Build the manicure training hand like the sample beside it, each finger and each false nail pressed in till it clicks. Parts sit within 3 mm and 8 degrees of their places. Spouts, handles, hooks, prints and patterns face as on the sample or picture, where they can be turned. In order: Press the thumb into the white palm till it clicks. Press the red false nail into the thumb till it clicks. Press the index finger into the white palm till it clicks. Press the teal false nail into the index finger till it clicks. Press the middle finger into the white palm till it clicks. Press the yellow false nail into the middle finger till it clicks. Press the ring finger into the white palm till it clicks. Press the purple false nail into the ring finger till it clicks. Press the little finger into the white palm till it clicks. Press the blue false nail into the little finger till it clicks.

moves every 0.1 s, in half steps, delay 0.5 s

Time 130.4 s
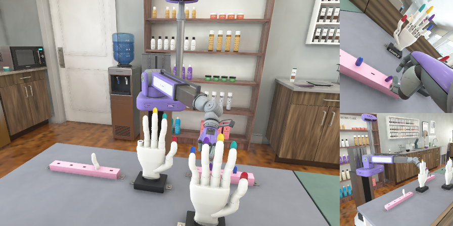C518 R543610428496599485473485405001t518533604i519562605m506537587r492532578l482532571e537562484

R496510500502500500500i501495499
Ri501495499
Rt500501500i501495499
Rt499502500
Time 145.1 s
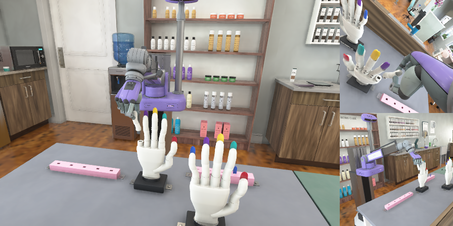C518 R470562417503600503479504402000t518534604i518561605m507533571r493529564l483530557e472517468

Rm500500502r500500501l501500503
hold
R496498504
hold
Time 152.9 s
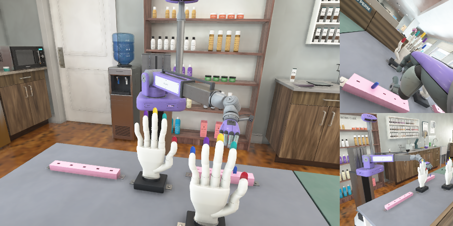C518 R565601425490593465474463411001t518533604i519563605m506536587r491532578l482533570e560564489

hold
hold
R496500498506500497500
R495504494512500497500
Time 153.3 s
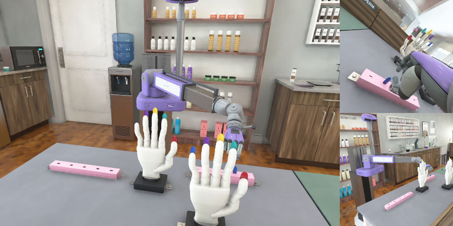C518 R568606425490593465474463410001t518533604i519563605m506536587r491532578l482533570e561567489

R495508490517500494500
R495510490525500493500
R495512492531500491500
R495512494533500491500
R496512496531500491500
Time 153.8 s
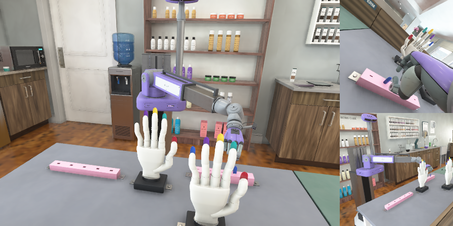C518 R568607424491595469474467409001t518533604i519563605m506536587r491532578l482533570e561566487

R498512498527500491500
R498510498523500494500
R498510500517500494500t500501500i500498499
R498512500510500497500t500505500i500495499
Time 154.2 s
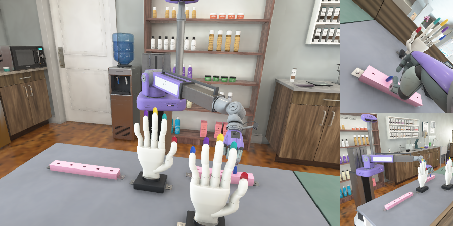C518 R567610423496599485473484405001t518533604i519563605m506536587r491532578l482533570e559563481

R498512502
R498508502502500500500i501496499
Rt500502500i501495499
hold
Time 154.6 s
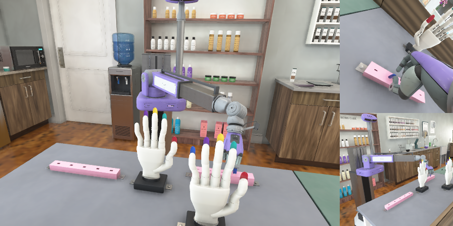C518 R567613423501600503472504404001t518533604i519563605m506536587r491532578l482533570e558560472

Rt500502500i500496499
Rt500499500i500499500
Rt501507495i502493495m500499497r500499497l501499499
Rt502515489i503486489m500498496r500499496l501499496
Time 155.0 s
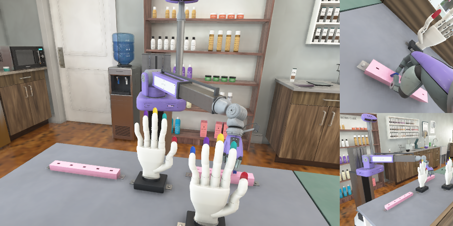C518 R567615424502600507473507404000t518538604i519557604m506536587r491532578l482533570e557562470

Rt503520485i503482484m500498496r500499496
Ri502484486m500498496r500499496l502499496
Rt504520486i503482485m500498496r500499496l502500496
R498496500t504521485m500499496r500499496l501500496
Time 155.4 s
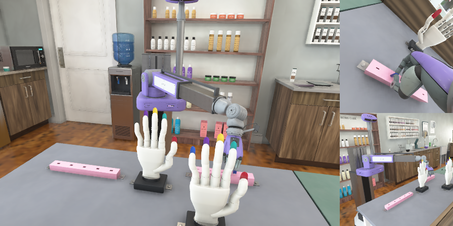C518 R567615424502600507473507404000t517538604i520554603m506536587r491532578l482533570e557562469

R498484500m501499496r500499496l501499496
R496468502t504521484m501499496r500499496l500499496
R484444502m500499496r500499496
R468424501m500499496r500499496l500500498
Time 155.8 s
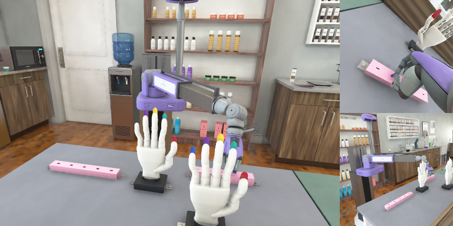C518 R567615424502600507473507404000t517540603i520552602m506534582r491530574l483531565e557562469

R450410499m500499496r500500496l500501498
R438404498m500500496r500500496
R427406497
R423410496m500501498r500500497
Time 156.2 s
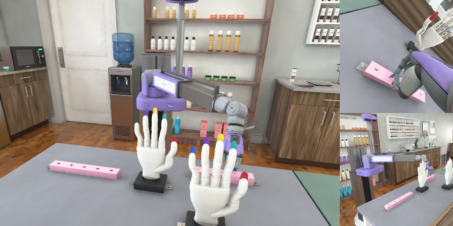C518 R567611423502600507473507404000t517540603i520552602m507532577r492529570l483530560e557559469

R419410496
R415414497
R413418497
R413420497
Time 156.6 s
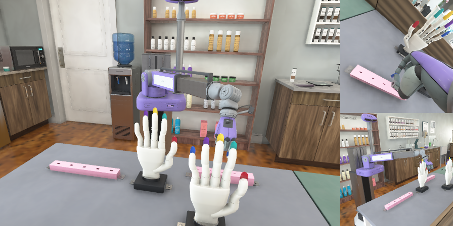C518 R557594423502600507473507404000t517540603i520552602m507532572r492529566l483531557e549545470

R411420497
R409424495
R403426496
R403430496
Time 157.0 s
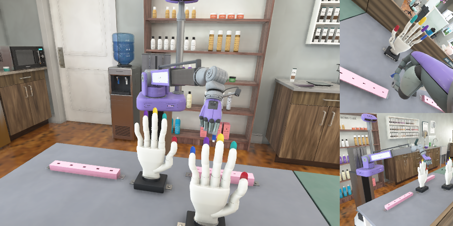C518 R541576422502600507473507404000t517540603i520552602m507532571r492529565l483531556e535530469

R401432496
R399436496
R397444497
R393450495
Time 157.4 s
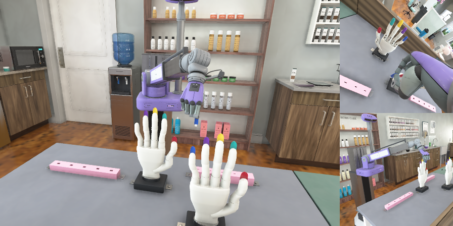C518 R522561421502600507473507404000t517540603i520552602m507532571r492529565l483531556e520516469

R389464495
R391480495
R407508498
R425530498
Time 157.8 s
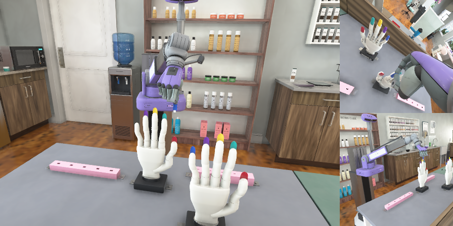C518 R500546419502600507473507404000t517540603i520552602m507532571r492529565l483531556e499502467

R450552499498502500500
R468562499
R482556502
R492536501500500500500
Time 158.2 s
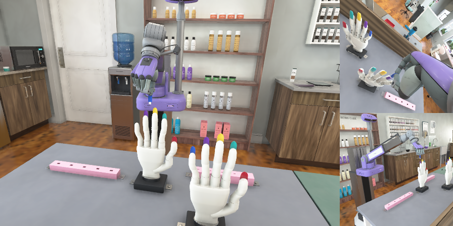C518 R479542418503600507473507404000t517540603i520552602m507532571r492529565l483531556e480499466

R498518502
hold
hold
hold
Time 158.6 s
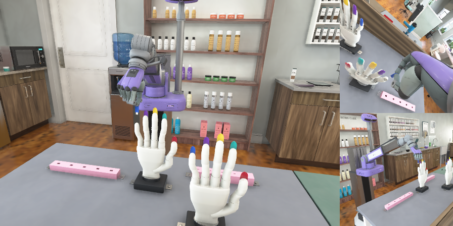C518 R471554418503600506472507404000t517540603i520552602m507532571r492529565l483531556e474509466

hold
R500504504500506500500
R503510506498510498500
R502518504498508498500
R500522502
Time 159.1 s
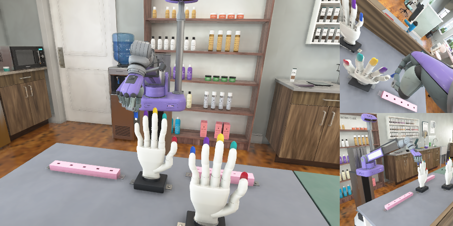C518 R471556418503600506472507404000t517540603i520552602m507532571r492529565l483531556e474511466

R498520500
R498516500
R498512502t505521483i504483485m500500499
R498510502
R498508502
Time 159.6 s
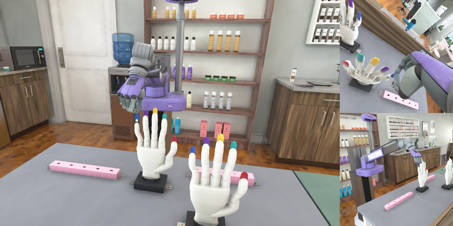C518 R472559418504600505467506406000t517540603i520552602m507532571r492529565l483531556e475515467

R498508500
R498508500
R498510500
hold
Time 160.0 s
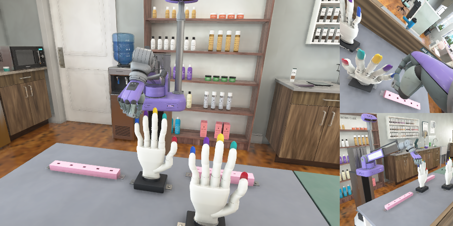C518 R472563418504600505467506406000t517540603i520552602m507532570r492529565l483531556e475517467

hold
hold
R498512500
R498516500
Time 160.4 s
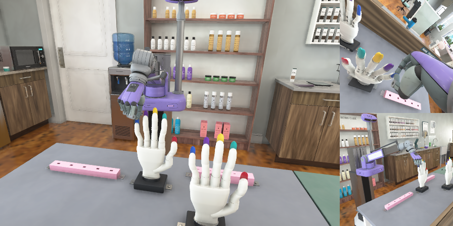C518 R472564418504600505467506406000t517540603i520552602m507532570r492529565l483531556e475518467

hold
hold
R500508500
hold
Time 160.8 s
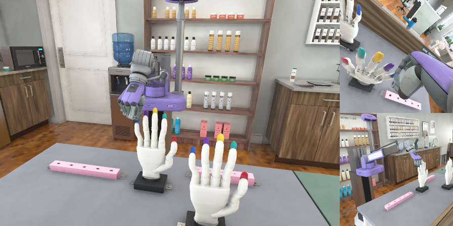C518 R471564418504600505467506406000t517540603i520552602m507532570r492529565l483531556e475518467

hold
R498500500502494500500
R498494500502490500500
R498494500500492500500
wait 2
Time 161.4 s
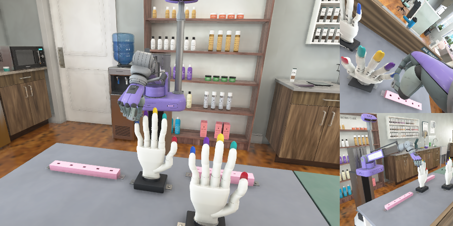C518 R471565418504600505467506406000t517540603i520552602m507532570r492529565l483531556e475519467

Rt504517488i503487490
R500498502t501506496i501495497r500500499
Rt500499500i500501500r500500499
Rr499500500
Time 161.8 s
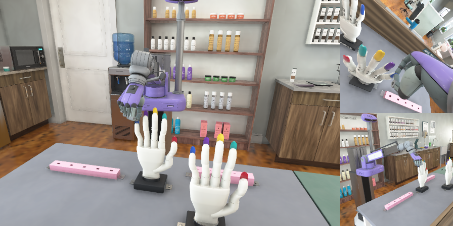C518 R471565418504600506472507404000t518540603i520552602m507532570r492529565l483531556e474519467

Rt500499500r499500500
Rt500499500i500501500r500500499
Rt500497501i499502500r500500499
Rt500492500i499508501m500501505r500500503l500499504
Rt500488500i498512502m500502507r500501507l500500505
R498496500t500498500i499503501m500501507r500501505l500500506
R498486502t500499500i499501500m499502510r500501503l500500506
R498472504t500498500i500502500m499502506r500501503l500501508
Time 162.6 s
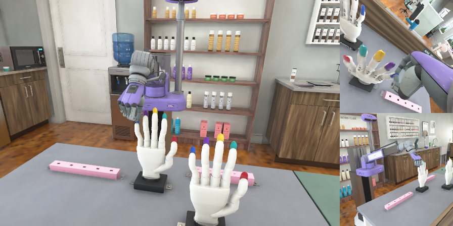C518 R472565418504600506472506404000t517537604i520555603m507532570r492529565l483531556e474519467

R503456510494498501500t499493500i499507501m499502505r500501503
R510444515486496503500t499491501i499510501m500501503r500501503l500502505
R517432524477494506500m500501503r499501503l500501502
R521430532471492509500t500498500l500501502
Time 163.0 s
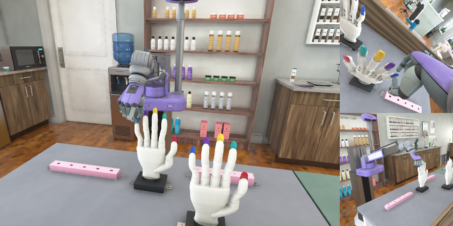C518 R472564418504600506472507404003t517530604i518563605m507534577r492529571l483531562e474519467

R524430536469492509500m500500502r500500502
R524438536471492507500r500500501l500500502
R524444534473492507500
R521452530479494506500m500500501
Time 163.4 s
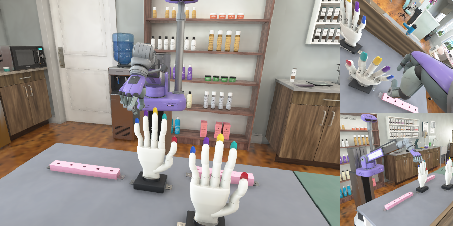C518 R473555419502600500474500404015t517523604i517570605m506536584r492531576l482532568e475513470

R517466524486496503500
R512480517492498501500
R503490510496498500500
hold
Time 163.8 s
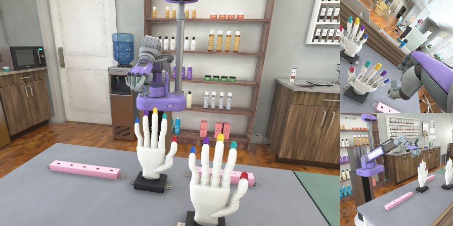C518 R478542425496598479480479404017t517522604i517573605m506536586r491531578l482532570e480508485

hold
hold
hold
hold
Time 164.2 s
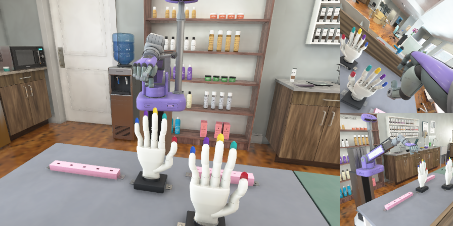C518 R481536429495595470483469406017t517522604i517573605m506536587r491531578l481532571e483506494

hold
hold
hold
hold
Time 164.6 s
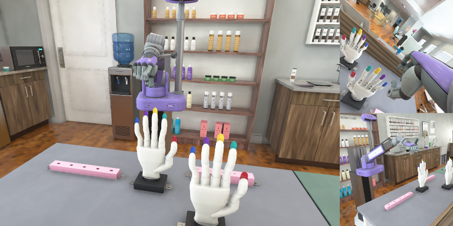C518 R481536429495595470483469406017t517522604i517573605m506536587r491531578l481532571e483506494

hold
hold
hold
hold
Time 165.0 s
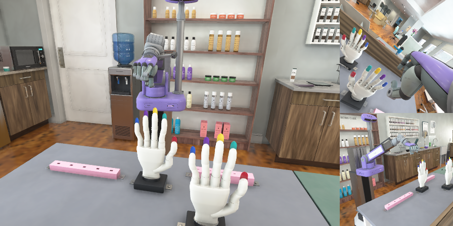C518 R481536429495595470483469406017t517522604i517573605m506536587r491531578l481532571e483506494

done
